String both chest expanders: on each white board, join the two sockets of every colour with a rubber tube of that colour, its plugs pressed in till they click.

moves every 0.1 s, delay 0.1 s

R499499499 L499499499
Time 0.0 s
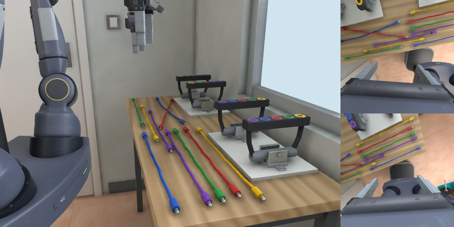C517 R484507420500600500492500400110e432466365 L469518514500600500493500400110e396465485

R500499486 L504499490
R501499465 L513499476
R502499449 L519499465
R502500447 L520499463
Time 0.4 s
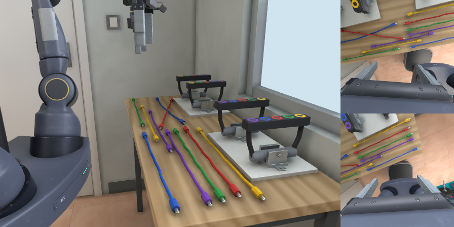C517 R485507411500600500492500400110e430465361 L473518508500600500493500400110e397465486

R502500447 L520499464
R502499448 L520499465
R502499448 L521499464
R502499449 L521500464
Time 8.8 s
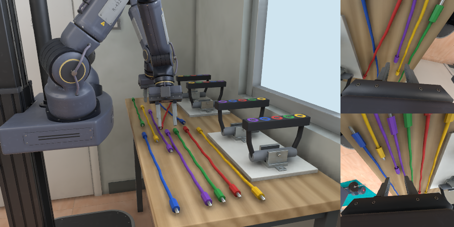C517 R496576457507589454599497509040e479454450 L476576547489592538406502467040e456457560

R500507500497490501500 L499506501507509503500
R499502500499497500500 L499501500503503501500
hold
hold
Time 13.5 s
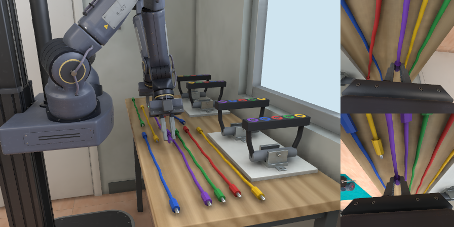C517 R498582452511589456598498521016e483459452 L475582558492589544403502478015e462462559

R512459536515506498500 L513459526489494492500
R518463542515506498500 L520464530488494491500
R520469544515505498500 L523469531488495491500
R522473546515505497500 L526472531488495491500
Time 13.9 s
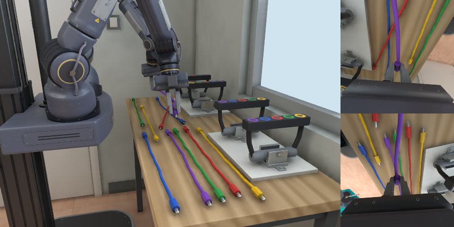C517 R504565468512596475599491511016e473449439 L481565570500596528406509468015e436449570

R524474548515506497500 L528474532488494491500
R525478548515506498500 L529477532488495492500
R527480549515506498500 L531479532488495491500
R528482550516506497500 L532482530487494491500
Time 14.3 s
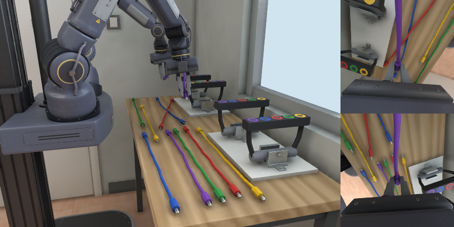C517 R513555486513599493599487502016e474449438 L492555582509599512410513459015e426448575

R528484551516506497500 L532484529487494491500
R529486550516506497500 L533486529487494490500e504518524
R529487550517506497500 L534487528487494490500
R529488551518506496500 L535489527486493490500
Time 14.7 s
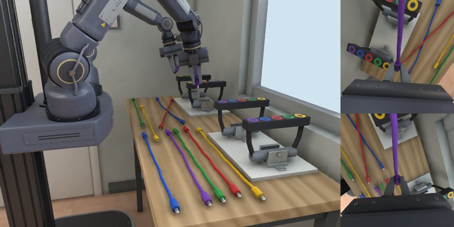C517 R527548510518597516598484488016e479453442 L508548596524597492417516447015e426454583

R530489551518507496500 L536489524486493489500
R529491549518507497500 L535491522486493489500
R528492547519507497500 L534492520485493489500
R527493544519507497500 L532494516485492489500
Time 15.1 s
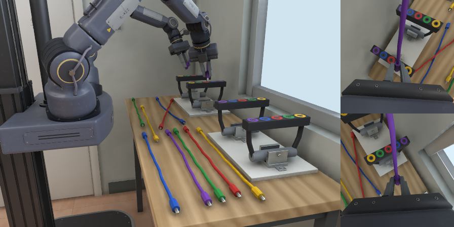C517 R540544532525589538595485474016e485459449 L523544607539589476425515436015e430465593

R525494542519507496500 L531494512485492489500
R523496537519508496500 L530495508485493489500
R520497534519507497500 L528496506486493489500
R519497531519507497500 L525497503485492489500
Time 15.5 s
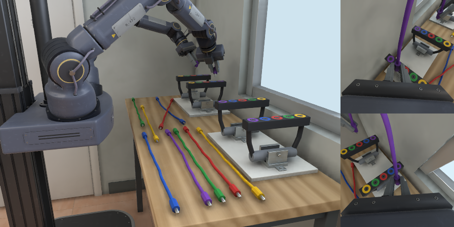C517 R551542550534574558591489460016e490467455 L537542612555574462435510425015e435477601

R517498527518507496500 L523498498485493489500
R514499523518507496500 L520499494485493489500
R511499520518507497500 L518499493486493489500
R506499511512505498500 L511499494491495493500
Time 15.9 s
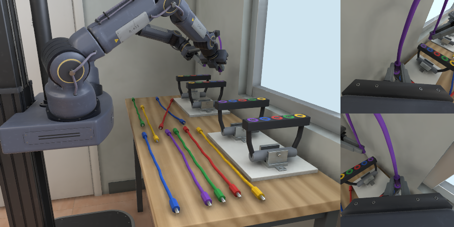C517 R559542562544555571586497449016e494474460 L547542612570555454444502417015e437488605

hold
hold
hold
hold
hold
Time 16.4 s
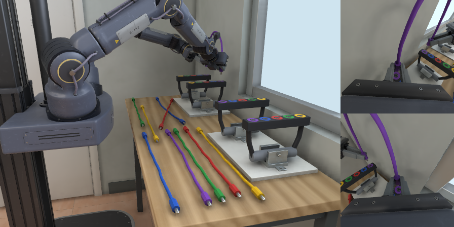C517 R560542563547550573584500446016e494476462 L549542611574550454447500415015e436492607

L499499498
L499499497
hold
hold
hold
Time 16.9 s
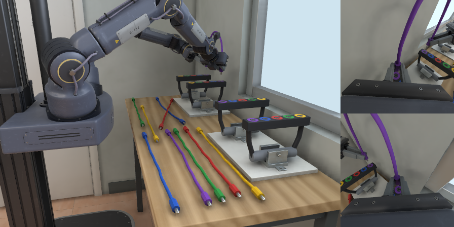C517 R560542563547550573584500446016e494476462 L549542611573550454447500415015e436492607

R499507498 L499506499
R498515497 L499514499499500499500
R499517497 L499516500
R499512498 L499513499
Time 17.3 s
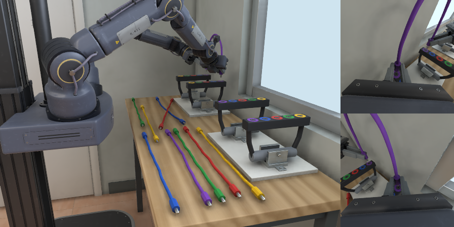C517 R559546563547550573584500446016e495477462 L549546611574549453447499415015e437494608

R499511498 L499510498
R499512499500500501500 L499512498501500501500
R499517499499500502500 L499517499501500502500
R499523499498500503500 L499522499501500503500
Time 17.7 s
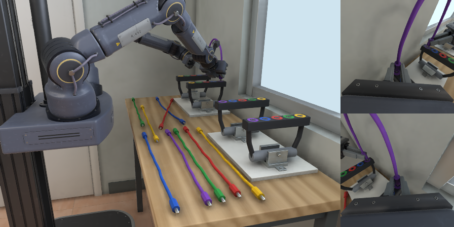C517 R559550563547549573584500446016e496480463 L549551611574549454447500415015e437497608

R499527499497500503500 L499525499
R499529499496500504500 L499528499501501504500
R499529499 L499527499
R499526499 L499523499
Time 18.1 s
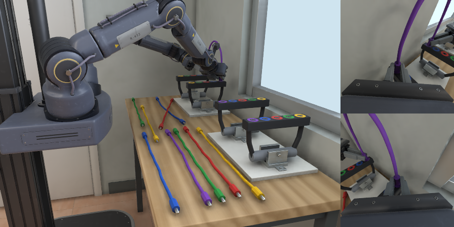C517 R559553563547548574584501446016e498483463 L549553611575548454447500415015e438500609

R499515499496499503500 L499515499501501504500
R499506499497499501500 L499506498501501503500
R499500499498500500500 L499500498501500502500
R499496499 L499496499501500501500
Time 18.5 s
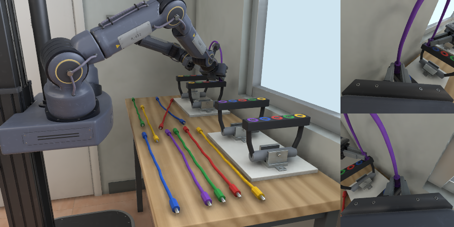C517 R559553563546549574584500446015e497483463 L549553611574548453447500415015e438500609

R499495499 L499495499
hold
L499495499500500500500
hold
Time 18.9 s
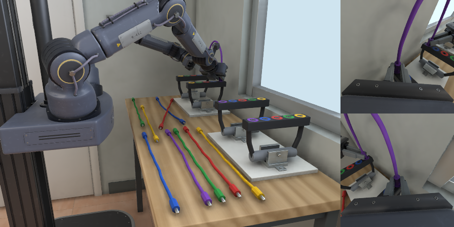C517 R559553563547550573584500446015e496481464 L549553611573549453446500416015e437498609

hold
R498498498 L498498498
hold
L498498498500500500500
hold
R498498498500500500512 L498498498500500500512
hold
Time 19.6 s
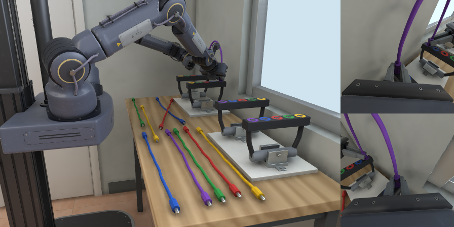C517 R559553563547550573584500446015e496481464 L549553611573549453447500415015e437498609

hold
hold
L499501500
R497497494 L495496503
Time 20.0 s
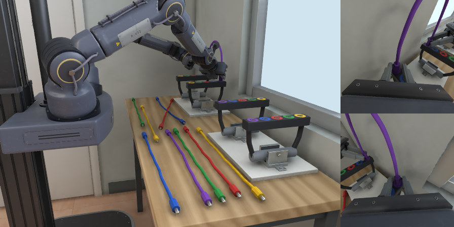C517 R559552563547550573584500446027e496480464 L548553611573549453447500415027e437498609

R492490487500499499513 L488490506500500500513
R478488477496497500500 L472488502504502502500
R463492469489495502500 L457491493509505506500
R459495460486494502500 L453494483511507508500
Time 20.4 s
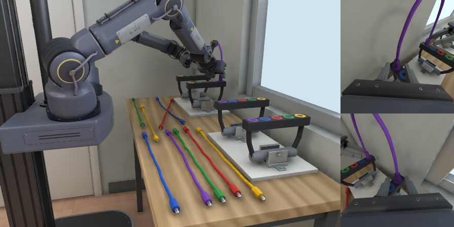C517 R555550558545552573585498448040e494474460 L543550612572551454446501416040e432494609

R464498454486493502500 L459497476510507508500
R470501448486493503500 L466500470510507507500
R475501446486494503500 L471501467510506507500
R479502445487494502500 L475501464509505507500
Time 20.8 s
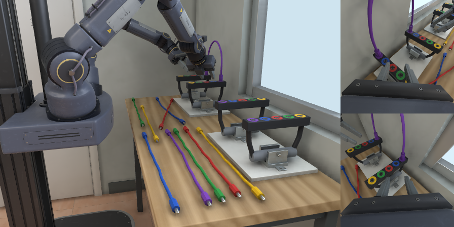C517 R540548539537567564590492457040e486460448 L525549603562565456437507422040e422477605

R482502444488494502500 L478501462509505507500
R486503442489495502500 L482502460509506506500
R488504441489495502500 L485502458508506506500
R490505440489495502500 L487503457508505506500
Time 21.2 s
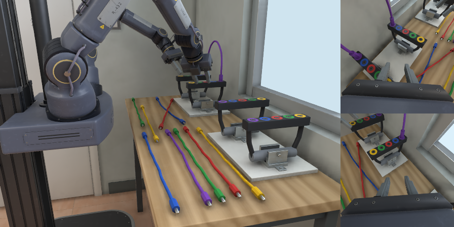C517 R532549516531578554593487466040e482454432 L516550588552576462431511429040e419465597

R492505441489495502500 L489504457508504506500
R494505441489495502500 L491505456508505506500
R496505441490495502500 L492505456507505506500
R498506440490496502500 L494505455507504505500
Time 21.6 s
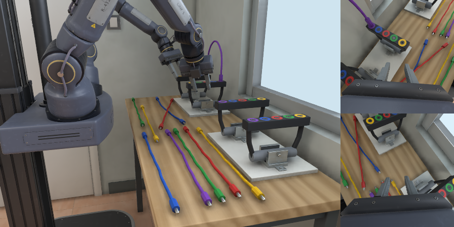C517 R529551491525587543596485475040e476453416 L511552570542585468425513435040e423456588

R499507441490496502500 L495506455508504505500
R500507442490496502500 L497506455508505505500
R501507442490495502500 L498507456507505506500
R503508442489495502500 L499508455507505506500
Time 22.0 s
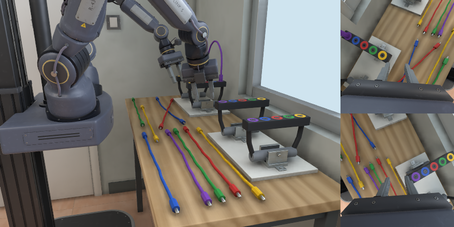C517 R528554466520593532597485483040e470452406 L509555551534591475420514442040e430451578

R504508443490496501500 L500508455508504505500
R505509443490496501500 L502508455508504505500
R506510441489495502500 L503509454508505506500
R508510444489495502500 L505510456508505506500
